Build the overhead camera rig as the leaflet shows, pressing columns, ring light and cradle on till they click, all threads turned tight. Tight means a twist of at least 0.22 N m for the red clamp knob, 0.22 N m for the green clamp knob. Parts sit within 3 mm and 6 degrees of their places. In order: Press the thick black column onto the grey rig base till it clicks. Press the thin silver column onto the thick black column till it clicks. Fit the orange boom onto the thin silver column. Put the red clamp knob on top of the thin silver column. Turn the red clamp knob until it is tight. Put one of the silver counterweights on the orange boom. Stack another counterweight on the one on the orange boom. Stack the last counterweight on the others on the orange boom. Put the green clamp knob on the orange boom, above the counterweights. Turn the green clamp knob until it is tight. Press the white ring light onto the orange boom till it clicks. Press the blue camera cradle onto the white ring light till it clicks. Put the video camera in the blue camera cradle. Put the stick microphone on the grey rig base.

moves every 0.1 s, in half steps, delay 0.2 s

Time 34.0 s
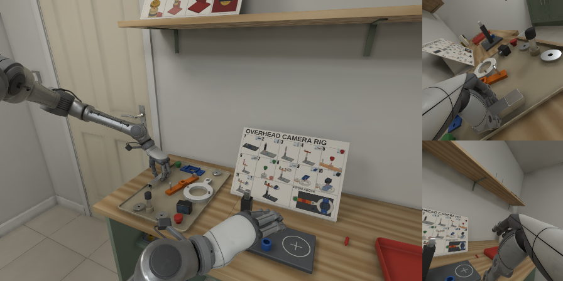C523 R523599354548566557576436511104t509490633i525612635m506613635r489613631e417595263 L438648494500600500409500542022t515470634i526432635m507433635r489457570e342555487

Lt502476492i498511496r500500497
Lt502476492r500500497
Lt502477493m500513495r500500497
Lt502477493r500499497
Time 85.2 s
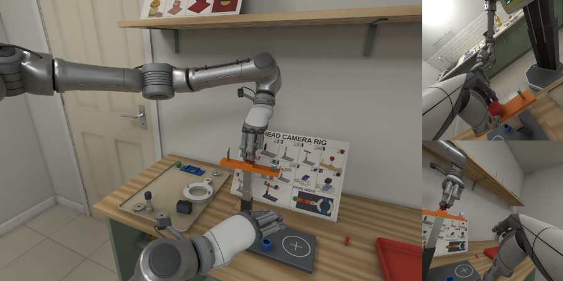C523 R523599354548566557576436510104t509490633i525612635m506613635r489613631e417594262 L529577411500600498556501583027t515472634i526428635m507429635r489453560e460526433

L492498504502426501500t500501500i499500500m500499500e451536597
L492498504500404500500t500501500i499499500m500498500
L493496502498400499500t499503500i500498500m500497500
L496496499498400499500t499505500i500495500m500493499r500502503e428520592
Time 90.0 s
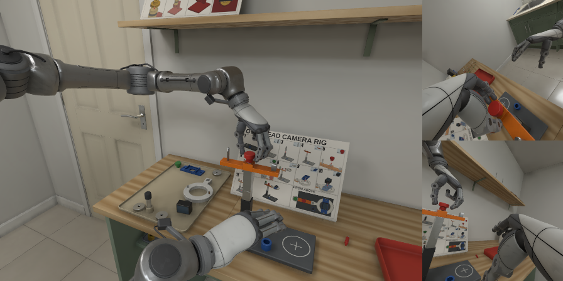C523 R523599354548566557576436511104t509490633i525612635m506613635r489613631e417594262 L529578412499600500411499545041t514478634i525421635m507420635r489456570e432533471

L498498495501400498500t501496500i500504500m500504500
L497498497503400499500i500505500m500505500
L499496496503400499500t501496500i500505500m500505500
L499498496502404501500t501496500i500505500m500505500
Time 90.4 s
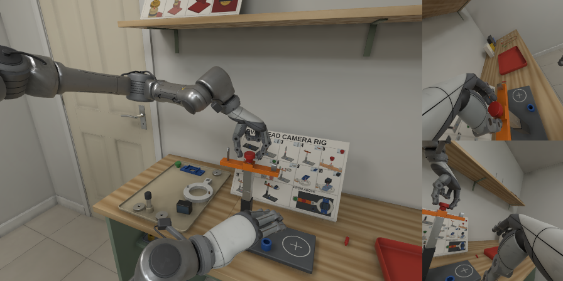C523 R523599354548566557576436511104t509490633i525612635m506613635r489613631e417594262 L529578412500600499402499482037t514476634i525423636m507423635r489456571e437540464

L497496497502436501500t500500501i500505500m500505500
Lt500501500i500505500m500505500
Li500503500m500500499
Lt501494499i500502499m500502499
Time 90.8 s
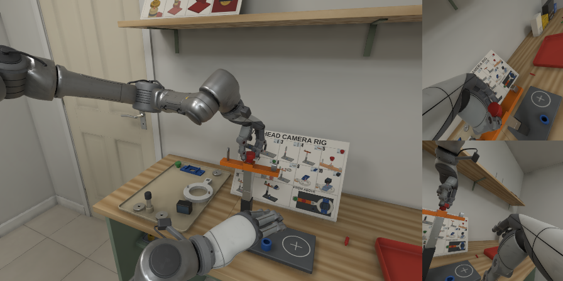C523 R523599354548566557576436511104t509490633i525612635m506613635r489613631e417594262 L529577411500600499426499433030t514474635i526429636m507428636r489456571e444544454

L496498499502504501500t501489498i499504498m500504498r500500498
L497498497500540500500t501490498r500500497
L499498497500584500500t500492499i499505499r500500497e460478560
L496498499501608498500t500492498r500500497
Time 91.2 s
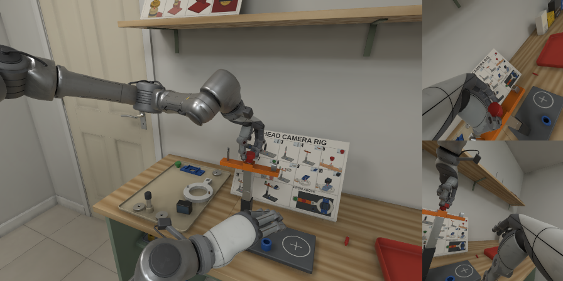C523 R523599354548566557576436511104t509490633i525612635m506613635r489613631e417594262 L529578411500600500423499436027t515473634i526429635m507429635r489456570e443543457

L496498501499612497500t500490498i500506499m500504499r500500497
L496498499498614499500t500489498m500505499r500500497
L498498499498612499500t500489498i499507498r500499497
L498498499496610499500t500490498m500506498r500499497
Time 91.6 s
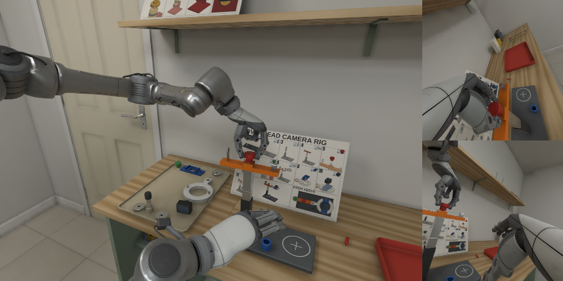C523 R523599354548566557576436511104t509490633i525612635m506613635r489613631e417594262 L529578411499600501402499519027t515472634i526429636m507429635r489456565e433536470

L497498501497608501500t500490497r500499497
L500498500498608499500t500490497r500499497
L498498499498612499500t500490498
L498496499498614499500t500490498r500499499
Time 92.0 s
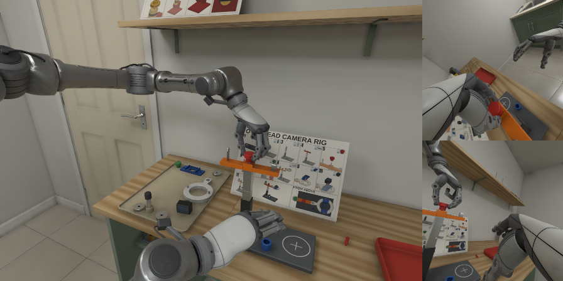C523 R523599354548566557576436511104t509490633i525612635m506613635r489613631e417594262 L529578412499600501438499578027t515472634i526429635m507429635r489455562e437531468

L499496497497614501500t500490498
L499498497499612502500t500491498
L499498497502608501500t500492498
L497496497502578501500t500497499i499504499m500503499
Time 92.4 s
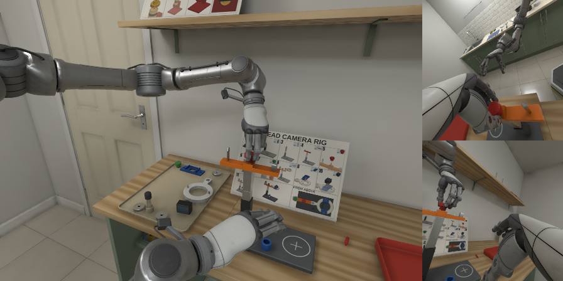C523 R523599354548566557576436511104t509490633i525612635m506613635r489613631e417594262 L529578412500600499525501597027t515471634i526428636m507429635r489454561e453529447

L494496498502538501500t500501500i500501500m500501500
L496498501502484501500t500501500i500500499m500499500
L496498501502434501500t500501500i500499500e457524587
L493498502500408500500t500501500m500498500
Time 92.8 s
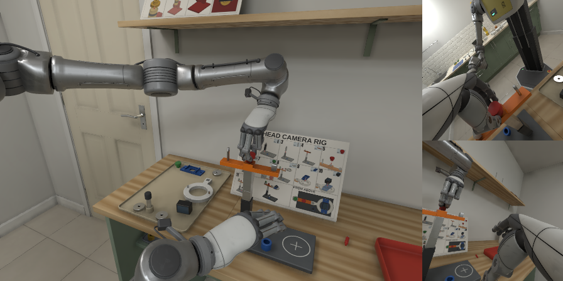C523 R523599353548566557576436510104t509490633i525612635m506613635r489613631e417594262 L530578411500600500552500585029t515472634i526427636m507428635r489454561e459525435

L493496502500400500500t500502500i499499500m500498500
L494496498498400499500t499505500i499494500m500494500r500501502e431514597
L497498497498400499500t499504500m500494499r500502505
L497498497498400499500m500496500r500503507
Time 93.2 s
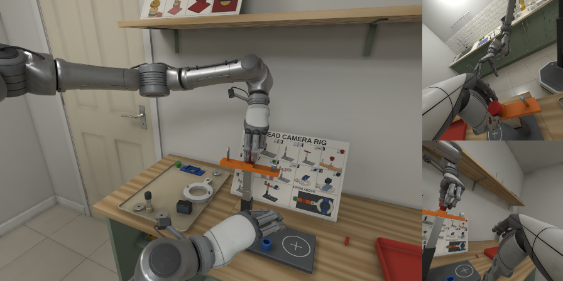C523 R523599354548566557576436511104t509490633i525612635m506613635r489613631e417594262 L529578412500600501494499600032t515474634i526425636m507426635r489454561e445530459

L495498496499400497500i500499499r500502507
L495496496499400497500r500500505
L496496494497400497500i500501500r500500503
L498498495499400497500r500500502
